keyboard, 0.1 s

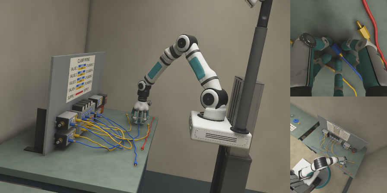R 39 545 1940, 0 100 5, -1 5 -100, 40, tips 0 -35 147, 23 -8 146, 15 20 146, -15 20 146, -24 -8 146. Base. Camera 565, 3 19 98, 99 -15 0

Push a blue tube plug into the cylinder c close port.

> x1
